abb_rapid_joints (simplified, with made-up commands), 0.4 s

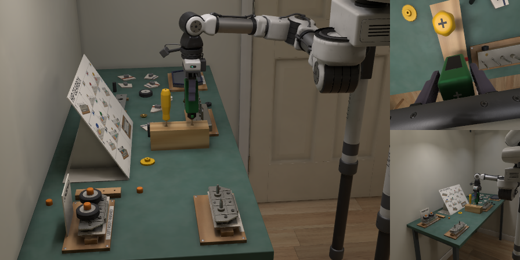R joints 94 93 -81 110 95 -96 -165, 607 -290 179, 3 0 -100, 3 -100 0, 56. Torso joints 650. Base. Camera 713 1332 781, -7 -91 -41, -100 8 -1
MoveAbsJ [94.1,92.5,-80.9,110.5,95.3,-95.9,-164.7], v10, fine, tool0;
g_MoveTo 55.9;
Set_torso [649.6];
Set_base [0.0,0.0,0.0];

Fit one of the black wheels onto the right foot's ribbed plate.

MoveAbsJ [94.1,94.7,-79.7,109.9,97.7,-96.4,-164.9], v40, fine, tool0;
Set_torso [647.0];
Set_base [-0.1,0.1,0.0];
